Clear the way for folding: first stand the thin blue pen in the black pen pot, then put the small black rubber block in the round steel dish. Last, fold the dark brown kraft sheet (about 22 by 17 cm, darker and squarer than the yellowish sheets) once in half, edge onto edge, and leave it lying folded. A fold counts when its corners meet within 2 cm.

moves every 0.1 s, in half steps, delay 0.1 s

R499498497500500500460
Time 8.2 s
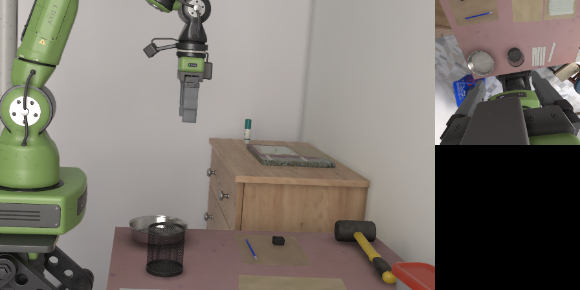C510 R486542570500600500513500401094e426462558

R502502501500504500460
R508510503502510501460
R516520508503518503460
R526532511503526503460
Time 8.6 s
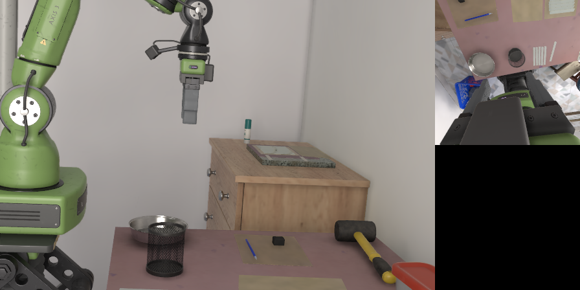C510 R488544570499600501508501400067e427462559

R533540516502534505470
R536544517505538504500
R536544517505538504500
R536544517505538504500
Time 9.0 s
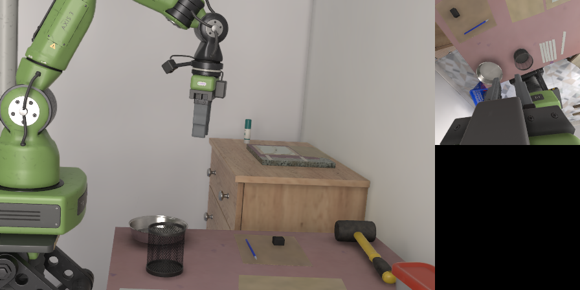C510 R495552574496600504484503401030e437466560

R536546519504538506500
R536546519506538506500
R538546518505538504500
R539544516505538504500
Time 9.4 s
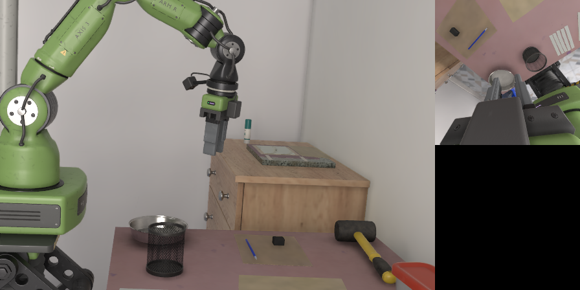C510 R502561578493599507461504408030e449472560

R536544519505538504500
R536544517505538504500
R536544517505538504500
R536546517505538504500
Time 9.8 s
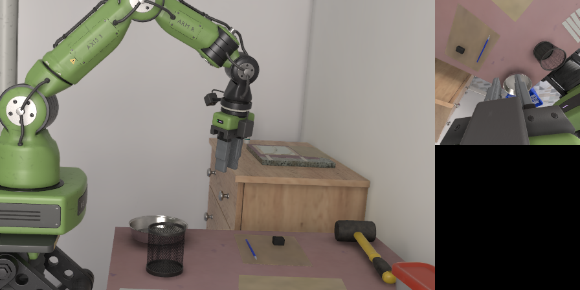C510 R510571581493599512437505422030e459480559

R538546518505538504500
R538544520505538504500
R536544519505538504500
R536544519505538504500
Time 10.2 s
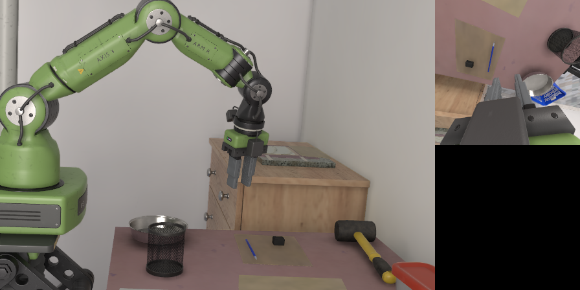C510 R519582586493598518416504446030e468490558

R536546517505538504500
R535546515504538506500
R529548515504538506500
R523548513505538504500
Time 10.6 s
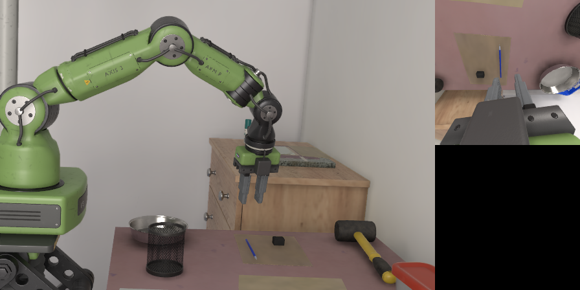C510 R526592590494597523404501470030e475500558

R519550511504528501500
R518554509502516501500
R514560509502506501500
R510564508
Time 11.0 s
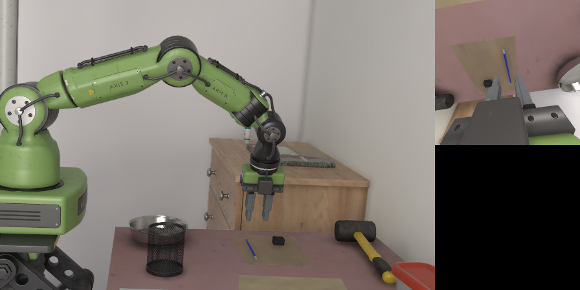C510 R531603592497597525401500487030e480510558

R505556504
R501542503
R498522499
hold
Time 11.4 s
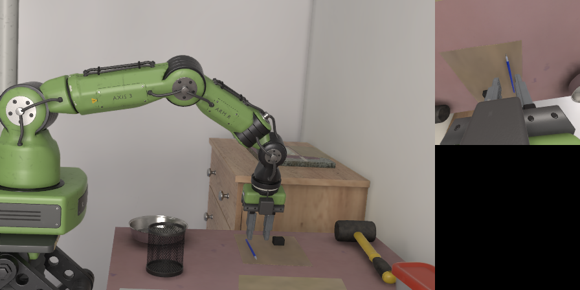C510 R532614593496597526401500488030e483520560

R499500497
R499498497
hold
hold
hold
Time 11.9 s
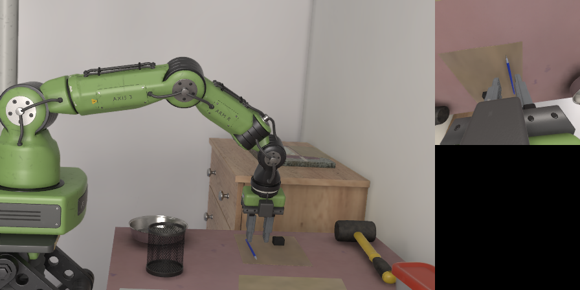C510 R532615593497597526401500488030e483521560

R496494499
hold
hold
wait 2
R495500496
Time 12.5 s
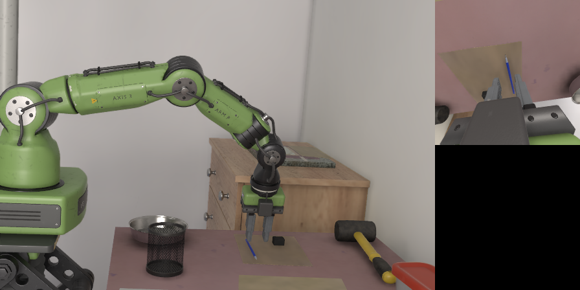C510 R532615593497597526401500488030e483520560

R493504495
R492506497500498500500
R492508497500498500492
R492508497
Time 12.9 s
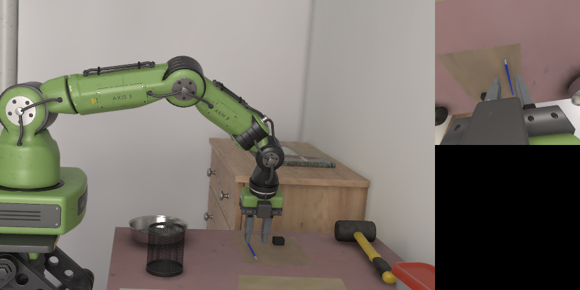C510 R531616593497597526401500487030e483521559

R494508498
R496508499
R496508499
R499508497
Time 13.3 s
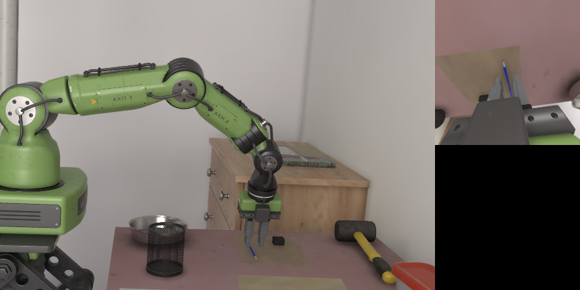C510 R530618593496597526401500487022e483521559

R499508497
R498508499
R498508499
R498508499
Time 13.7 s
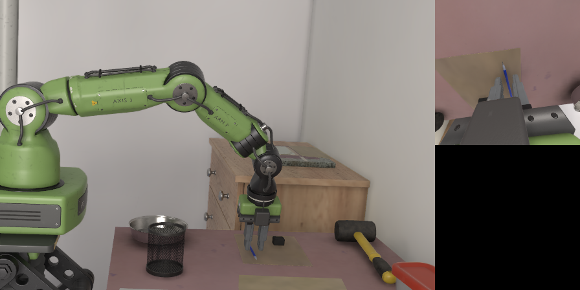C510 R530620593496597526401500487022e484523559

R499508497
R498508499
R498508499
R498508499
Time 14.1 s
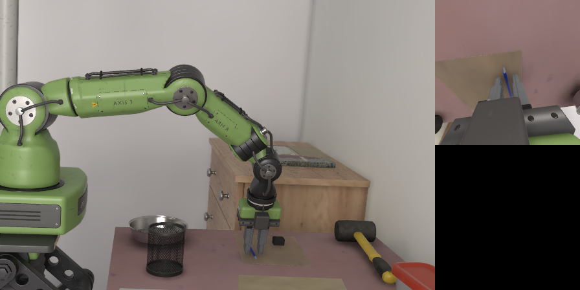C510 R530622593496597526401500487022e484525559

R499508497
R499508497
R498498499500500500490
R498498499500500500490
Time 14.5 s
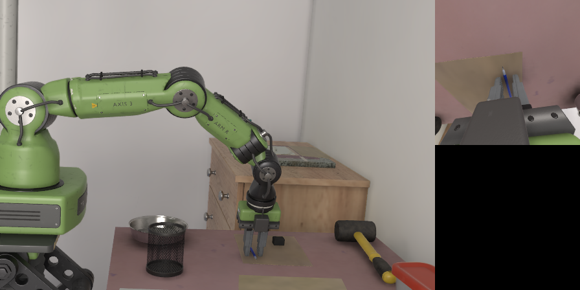C510 R530624593497597526401500487022e484526560

R498498499500500500490
hold
R499498497500500500494
R498498499500500500494
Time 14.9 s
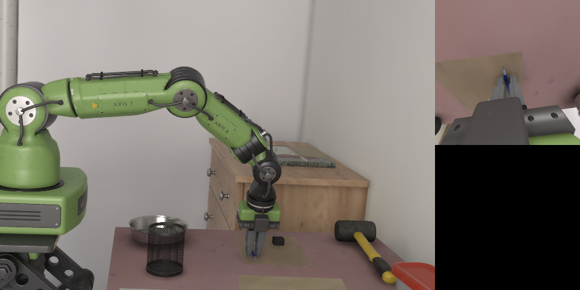C510 R530624593497597525401500487012e484526560

R498498499500500500494
hold
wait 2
R497480497496500499500
R495458496488500498500
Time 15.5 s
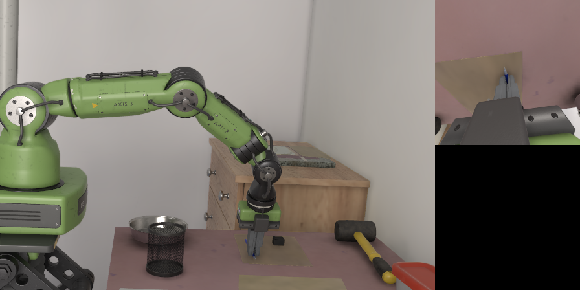C510 R530624593496597525401500487005e484526560

R486432491478500496500
R475416480472500496500
R462410469465500496500
R452412462462500495500
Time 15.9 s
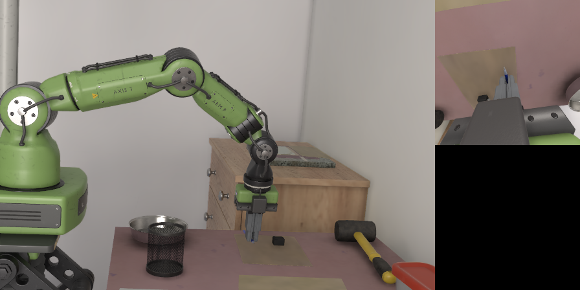C510 R528612591499599512401500487005e480514565

R445416457460500494500
R444418455460500494500
R444418455459500496500
R444418455459500496500
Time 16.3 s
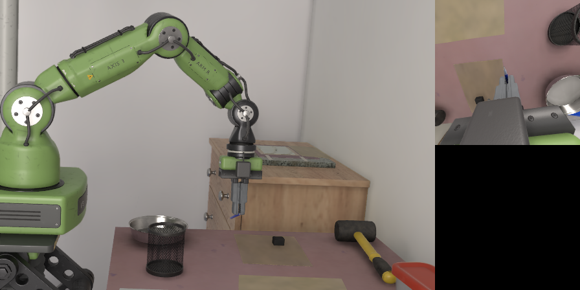C510 R517595583503599486401501486005e470496574

R442420454459500496500
R439426451459502496500
R438434448459502496500
R434444447459502496500
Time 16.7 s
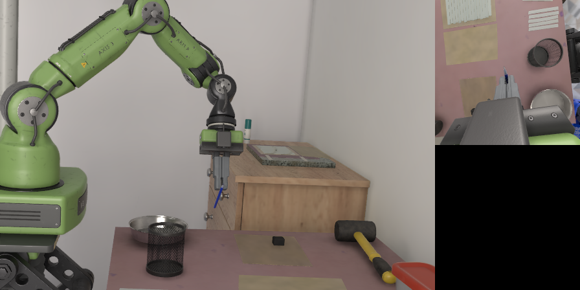C510 R506580574506591459401500486005e457485583

R431456443459500496500
R427466442459500496500
R424476439462500495500
R424486439463500495500
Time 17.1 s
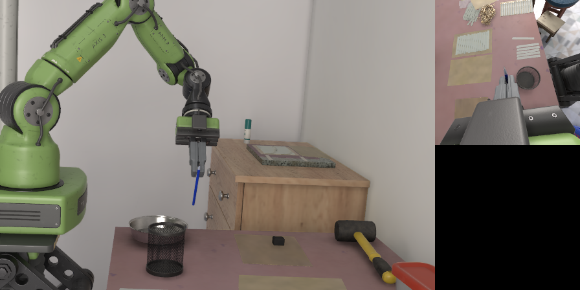C510 R492571563509576435401500487005e448481589

R436494447467500497500
R453498460475502498500
R472498477485502499500
hold
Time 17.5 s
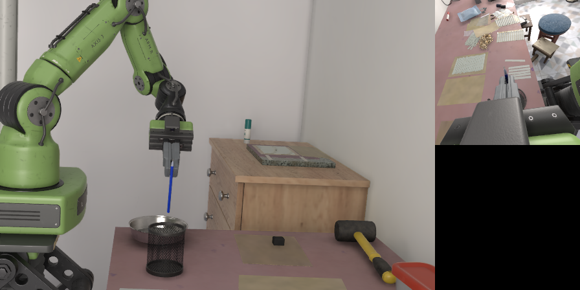C510 R480569553511559420401500487005e445482594

hold
hold
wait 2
R499500497
hold
